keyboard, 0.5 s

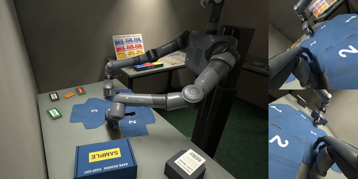R -170 639 1087, -1 99 -13, -3 -13 -99, 30, tips 15 14 109, 27 77 109, 6 44 75, -13 40 67. L -109 639 772, -6 99 12, 42 14 -90, 29, tips 16 -14 108, 27 -76 109, 6 -44 75, -13 -40 67. Base. Camera 644, 1 46 89, 100 -3 0

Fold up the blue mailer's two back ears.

R> d2 r36 s11 k4 x4 thumb 2 2 -1 L> a2 r36 w11 i4 j2 x3 thumb 1 -2 -1
